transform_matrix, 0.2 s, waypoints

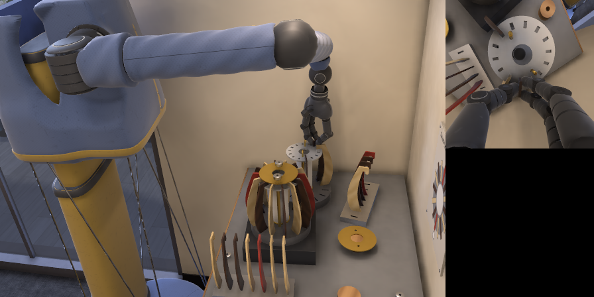R 706 182 218, -4 5 -100, -72 69 6, 0, tips 0 -11 176, 15 11 177, -15 10 178. Base. Camera 677 -1302 1071, -19 84 -51, 98 16 -10
matrix: -0.688 -0.725 -0.039 0.706 -0.726 0.686 0.051 0.182 -0.010 0.064 -0.998 0.218; gripper: 0.000; thumb: 0.000 -0.011 0.176; index: 0.015 0.011 0.177; middle: -0.015 0.010 0.178
base: 0.000 0.000 0.000

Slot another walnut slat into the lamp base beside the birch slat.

matrix: -0.683 -0.730 -0.036 0.706 -0.730 0.681 0.048 0.182 -0.010 0.059 -0.998 0.218; gripper: 0.007; thumb: 0.000 -0.016 0.176; index: 0.015 0.015 0.177; middle: -0.015 0.014 0.178
